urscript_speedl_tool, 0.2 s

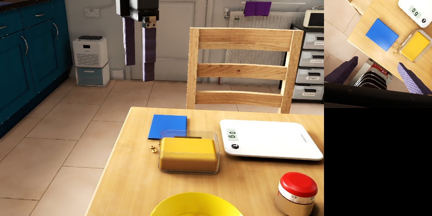R -54 218 677, -1 100 0, 41 0 -91, 116. Camera 399, 0 43 90, 100 -1 0

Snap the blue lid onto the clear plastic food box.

speedl(in_tool([0.095, 0.013, 0.093, 0.01, -0.01, -0.71]), a=5)
rq_move(24)
